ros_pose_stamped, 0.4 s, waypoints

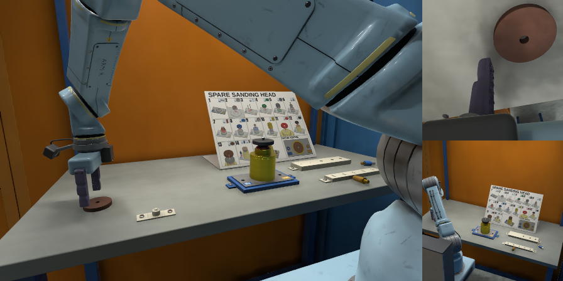R 508 371 35, 0 0 -100, -99 11 0, 71. Camera -29 265 229, 93 -31 -18, -32 -95 -1
pose: {position: {x: 0.5084, y: 0.3713, z: 0.0355}, orientation: {x: -0.668, y: 0.744, z: -0.001, w: 0.001}}
gripper: {position: 0.0710}

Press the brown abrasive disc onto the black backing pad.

pose: {position: {x: 0.5050, y: 0.3614, z: 0.0131}, orientation: {x: -0.665, y: 0.747, z: -0.002, w: 0.000}}
